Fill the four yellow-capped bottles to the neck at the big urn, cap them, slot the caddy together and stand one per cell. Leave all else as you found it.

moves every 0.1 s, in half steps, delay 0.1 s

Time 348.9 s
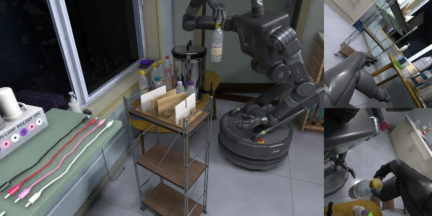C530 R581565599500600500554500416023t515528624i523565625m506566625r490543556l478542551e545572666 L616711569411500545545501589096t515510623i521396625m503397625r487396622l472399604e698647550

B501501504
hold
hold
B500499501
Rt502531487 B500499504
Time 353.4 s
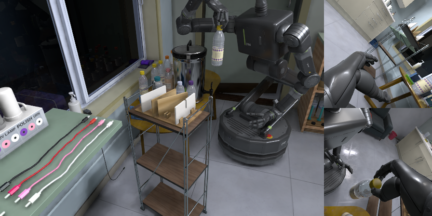C530 R580565585501600500570500429023t515528624i523565625m506566625r490543556l478542551e534573647 L634711567401500515515501599096t515510623i521396625m503397625r487396622l472399604e717647575

R381498502501540502500e499504553
R381498502500540500500e500504543
R383500505498540501500e500504538
R386504511499540503500e502504538
R390506522501540502500e503504539
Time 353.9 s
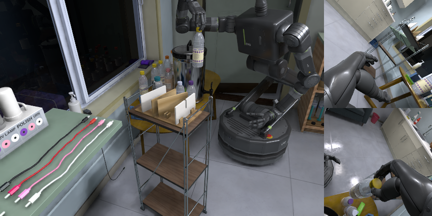C530 R548566587501600500541499409023t515528624i523565625m506565625r490543556l478542551e534574660 L634711567401500515515501599096t515510623i521396625m503397625r487396622l472399604e717647575

R396508535501538502500e505504547
R402516550501540502500e507510555
R406518561499540503500e511512567
R409520571499540503500
R411522576500538500500
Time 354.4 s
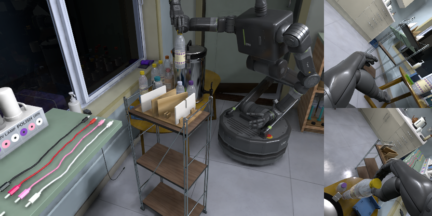C530 R522571596500600500508500400023t515528624i523565625m506566625r490543556l478542551e535576672 L634711567401500515515501599096t515510623i521396625m503397625r487396622l472399604e717647575

R416524576500538500500
R419524577501540502500
R425528581501540502500
R430532585501540502500
R440540591501540502500
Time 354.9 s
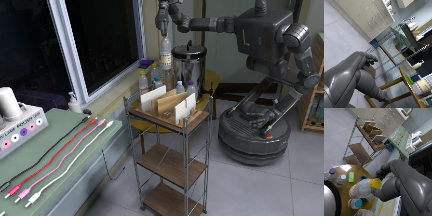C530 R503578614500600500478500402023t515528624i523565625m506565625r490543556l478542551e540580687 L634711568401500515515501599096t515510623i521396625m503397625r487396622l472399604e718647575

R445544593501540502500
R451550587500540500500
R455558581500540500500
R456570571501542502500
R458580561501540502500
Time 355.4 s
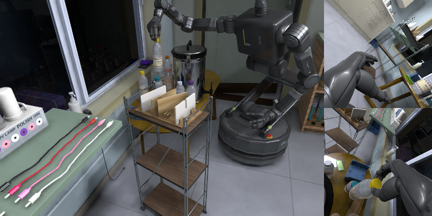C530 R488592637501600500444500417023t515528624i523565625m506566625r490543556l478542551e548583702 L634711568401500515515501599096t515510623i521396625m503397625r487396622l472399604e718647575

R461590550501540502500
R462596543500540500500t503532487i499483493m500486494
R463600538500540500500
R462602536501540502500
R464594535501538502500
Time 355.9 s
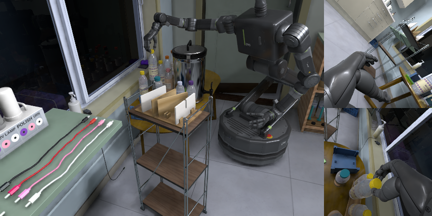C530 R478612649501600500422500438022t514528624i524564625m506566625r490543556l478542551e556586711 L634711568401500515515501599096t515510623i521396625m503397625r487396622l472399604e718647575

R468588533501536502500
R474572527499530503500
R479558520501524502500
R488530511500514500500t506532487i496484494m499485494
hold
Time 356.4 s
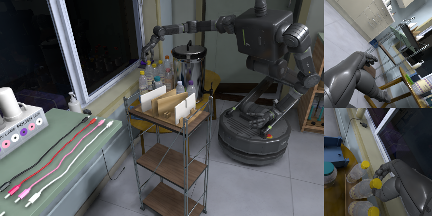C530 R470635657500600500407500463022t513528624i525564625m507566625r490543556l478542551e557590711 L634711568401500515515501599096t515510623i521396625m503397625r487396622l472399604e718647575

hold
hold
hold
hold
R502490499
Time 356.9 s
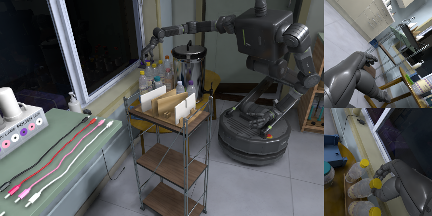C530 R469638658500600500406500467022t514528624i524564625m506566625r490543556l478542551e556591711 L634711568401500515515501599096t515510623i521396625m503397625r487396622l472399604e718647575

hold
Rt506532487
R502492499
hold
hold
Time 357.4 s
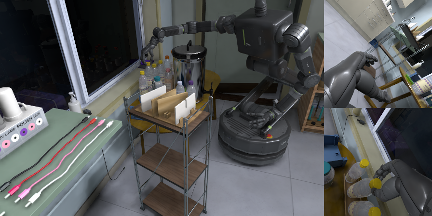C530 R469638658500600500406500467022t515528624i524564625m506565625r490543556l478542551e556591711 L634711568401500515515501599096t515510623i521396625m503397625r487396622l472399604e718647575

hold
hold
R503506496503500501500
R504522495
R504532495504500503500e499502498
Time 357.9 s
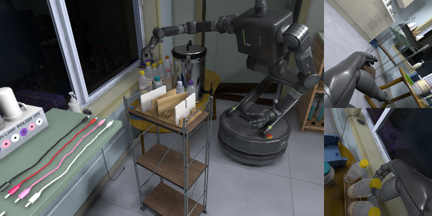C530 R469638658500600500406500467022t515528624i524565625m506565625r490543556l478542551e556591711 L634711568401500515515501599096t515510623i521396625m503397625r487396622l472399604e718647575

R503530496504500503500
R501520497
R501516497
R502512499
R502508499
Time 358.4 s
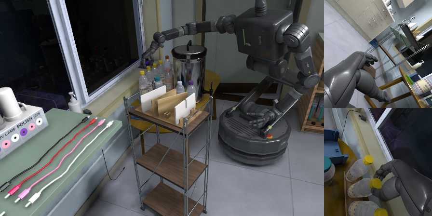C530 R469646658499600502406500467022t515528624i524565625m506565625r490543556l478542551e556592710 L634711568401500515515501599096t515510623i521396625m503397625r487396622l472399604e717647575

R502502499
hold
R503498501
hold
hold
